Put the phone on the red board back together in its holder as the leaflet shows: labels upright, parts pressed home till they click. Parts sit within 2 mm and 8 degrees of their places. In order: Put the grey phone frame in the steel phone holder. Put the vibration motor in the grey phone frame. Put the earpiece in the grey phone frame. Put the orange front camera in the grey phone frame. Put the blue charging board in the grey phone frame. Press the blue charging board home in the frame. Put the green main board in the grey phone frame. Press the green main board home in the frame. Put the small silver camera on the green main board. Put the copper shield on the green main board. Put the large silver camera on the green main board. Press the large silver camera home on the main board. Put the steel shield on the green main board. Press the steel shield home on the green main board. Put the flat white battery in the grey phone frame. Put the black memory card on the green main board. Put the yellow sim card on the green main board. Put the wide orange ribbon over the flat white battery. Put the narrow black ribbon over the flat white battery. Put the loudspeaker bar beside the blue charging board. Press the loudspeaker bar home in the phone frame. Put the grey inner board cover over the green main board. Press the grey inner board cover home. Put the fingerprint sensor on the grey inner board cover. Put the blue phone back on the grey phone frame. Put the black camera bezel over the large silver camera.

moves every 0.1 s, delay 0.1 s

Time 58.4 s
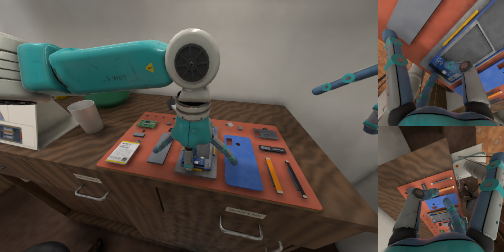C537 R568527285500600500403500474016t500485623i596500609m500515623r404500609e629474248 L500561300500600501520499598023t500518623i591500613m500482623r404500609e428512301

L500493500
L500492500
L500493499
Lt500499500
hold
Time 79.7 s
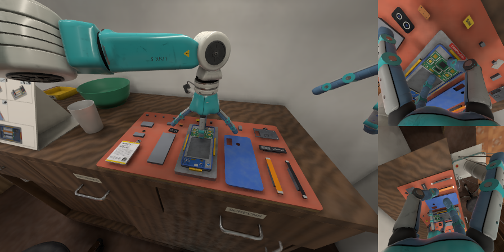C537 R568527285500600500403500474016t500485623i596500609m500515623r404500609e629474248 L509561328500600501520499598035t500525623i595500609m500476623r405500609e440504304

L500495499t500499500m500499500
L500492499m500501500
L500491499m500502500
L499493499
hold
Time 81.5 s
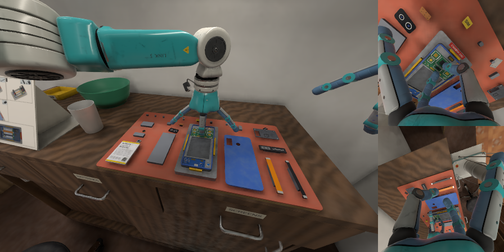C537 R568527285500600500403500474016t500485623i596500609m500515623r404500609e629474248 L508560328500600501520499598012t500513623i596500609m500488624r404500608e440503305

L500500499t500494497i499500501m500510495r501500501
L500500499t500498500i501500500m500502500r499500500
L500501499t500493497i499500501m500510495r501500501
L500503499t500487492i495500504m500518488r504500503
L500506499t500501501i500500499m500497502r500500501
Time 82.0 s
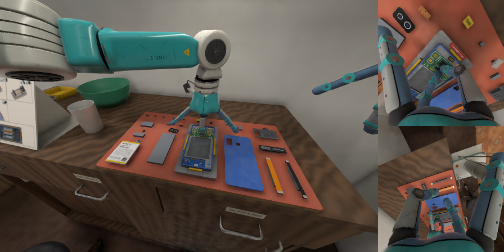C537 R568527285500600500403500474016t500485623i596500609m500515623r404500609e629474248 L509561328500600501519499598000t500506621i595500610m500496620r404500609e440504304

L500508499t500503502r498500499
L499510499t500504502i507500494m500494503
L499511499m500494503
Lt500505503i503500497m500492504
Lt500502501m500498501r501500501
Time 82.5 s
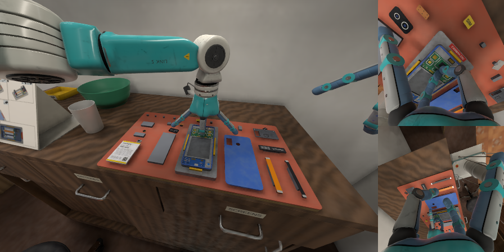C537 R568527285500600500403500474016t500485623i596500609m500515623r404500609e629474248 L509563329501600501520498598000t500505620i596500609m500496620r403500608e441504304

Lt500496498i498500502m500507496r503500503
Lt500490494i495500504m500516490r505500504
Lt500485490m500523483r506500505
Li495500504r505500504
Li495500504r505500504
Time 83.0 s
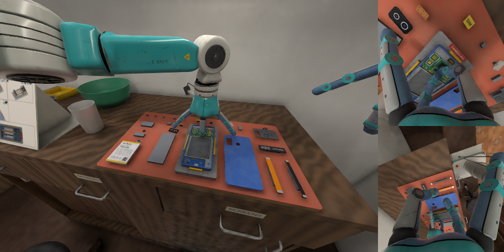C537 R568527285500600500403500474016t500485623i596500609m500515623r404500609e629474248 L509563328500600501520498598000t500504619i592500612m500496619r408500612e441504304

L499507499i495500503r505500503
L499502499t500491494i499500501m500516489r501500501e501505497
L499496499t500501500i505500496m500503499r495500496
L499490499t500508503i509500493m500492503r492500493
L500484499t500508503m500491504r493500494
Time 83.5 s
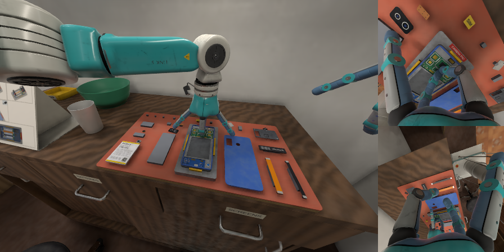C537 R568527286500600500403500474016t500485623i596500609m500515623r404500609e629474248 L508562328500600501520499598000t500506620i591500613m500496619r409500613e440505303

L500482498r494500494
L500485499r495500496
L499490500
Lr497500497
Lr499500499
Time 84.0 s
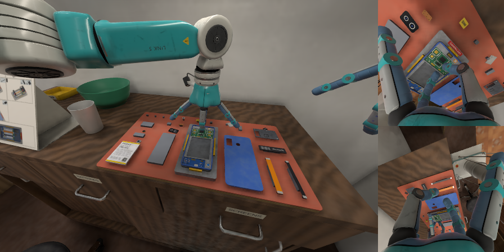C537 R568527285500600500403500474016t500485623i596500609m500515623r404500609e629474248 L508556328500600501520499598012t500513623i596500609m500488623r404500609e440502305

hold
hold
Lt500503501m500497501
L500499499t500517505m500483505
Lt500538505m500461505
Lt500548501m500449500
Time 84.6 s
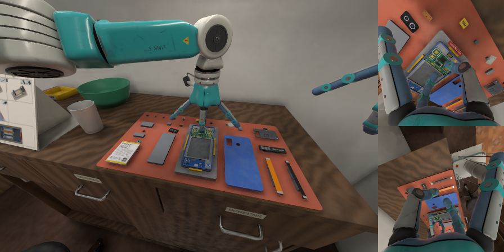C537 R568527285500600500403500474016t500485623i596500609m500515623r404500609e629474248 L508556328500600501520499598031t500523626i596500609m500479626r404500608e440502305

Lt500542495m500455495
hold
hold
hold
hold
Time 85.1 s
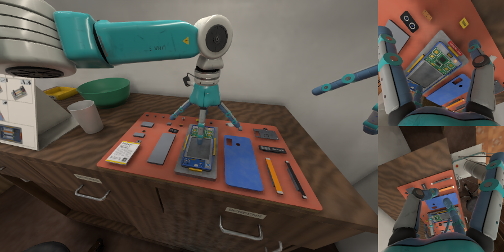C537 R568527285500600500403500474016t500485623i596500609m500515623r404500609e629474248 L509556328500600501520499598126t500572623i596500609m500428623r404500608e440502305

Lt500501500
L500498499t500490500m500508500
L500497499t500487500m500512500
L499495500t500489500m500511500
L498495501t500492500m500511500
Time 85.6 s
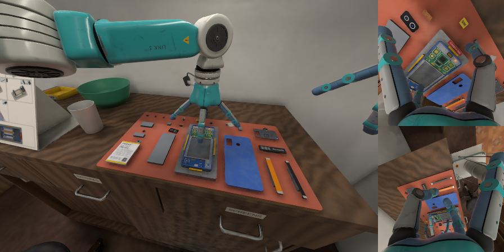C537 R568527285500600500403500474016t500485623i596500609m500515623r404500609e629474248 L509556328500600501520499598116t500564624i596500609m500435624r404500608e440502305

L498496502t500494500m500511500
L498497503t500495500m500511500
L497497504t500495500m500511500
L497497505500499500500t500494500m500511498
L496498505t500493500m500511495
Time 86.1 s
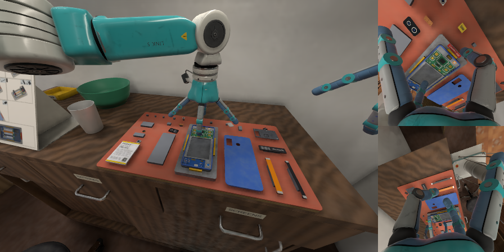C537 R568527285500600500403500474016t500485623i596500609m500515623r404500609e629474248 L507554330500600501519499598087t500553624i596500609m500452623r404500608e439501306

L496498505t500492500m500512491
L495498506t500492499m500513490
L495498508500499500500t500493497m500512493
L494499508t500491494m500511496
L494499509500499500500t500490491m500510499
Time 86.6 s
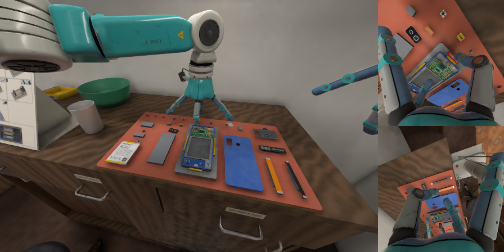C537 R568527285500600500403500474016t500485623i596500609m500515623r404500609e629474248 L505554334500600500518500598056t500541622i596500609m500471612r404500608e438500306

L494499509t500489491m500513499
L493499510t500490494m500512500
L493499510500499500500t500493497m500506499
L493500510t500494499m500504499
L493500510501499500500t500495499
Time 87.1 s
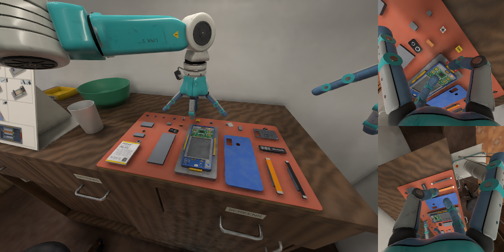C537 R568527285500600500403500474016t500485623i596500609m500515623r404500609e629474248 L501554339500600500516500599027t500526612i596500609m500485611r404500608e437499307

L493500510t500494500
L493500509500499500500t500494500m500501500
L493500509t500495500
L493500510500499500500t500495500
L494500510t500495500
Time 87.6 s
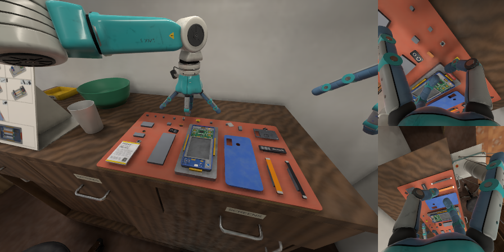C537 R568527285500600500403500474016t500485623i596500609m500515623r404500609e629474248 L498555345500600500515500599017t500517611i596500609m500487611r404500608e436498307

L494500509500499500500t500499499m500503499
L495501507t500498498i497500502m500506497r503500503
L496501506501499500500t500499500i500500499m500500501r500500499
L496500506i501500499m500498501
L496500505t500499501r499500499
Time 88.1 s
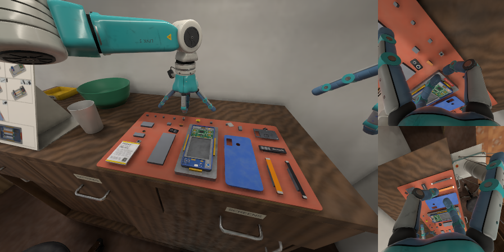C537 R568527285500600500403500474016t500485623i596500609m500515623r404500609e629474248 L495556349500600500513500599010t500514610i594500610m500491610r405500609e436498307

L496500504i501500500r497500497
L497501504500499500500
L497500504r497500497
L498500502
L498501502r497500497
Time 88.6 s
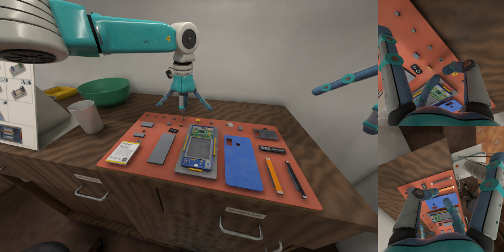C537 R568527285500600500403500474016t500485623i596500609m500515623r404500609e629474248 L493557352500600501512499599012t500513611i596500608m500488611r406500610e437497308

L498501501
L499501500
L499501500
L499501500
L500501499
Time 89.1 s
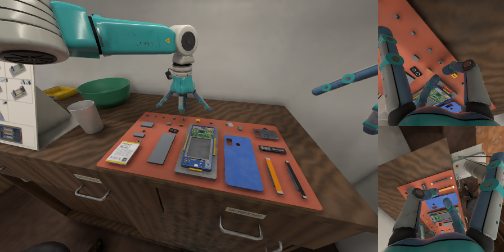C537 R568527285500600500403500474016t500485623i596500609m500515623r404500609e629474248 L493558353500600501512499599012t500513611i596500609m500488611r406500610e437498307

L500500499
hold
hold
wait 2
L500506499
L499514499
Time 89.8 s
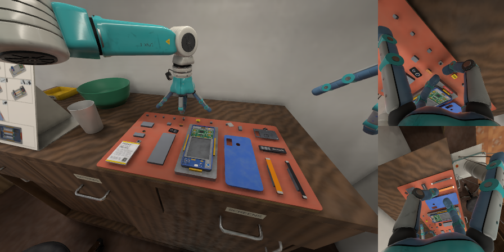C537 R568527285500600500403500474016t500485623i596500609m500515623r404500609e629474248 L493559354500600501512499599012t500513611i596500609m500488611r406500610e437498307

L499516498
L500514498
L501510499
L500506499
L499503499
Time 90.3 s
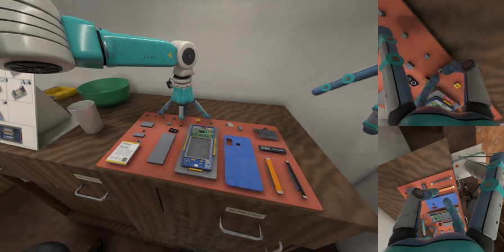C537 R568527285500600500403500474016t500485623i596500609m500515623r404500609e629474248 L493567353500600501512499599012t500513611i596500609m500488611r406500610e439501306

hold
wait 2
L501498499t500495500m500505500r498500498
hold
Lt500495500m500505500
Lt500495500m500505500
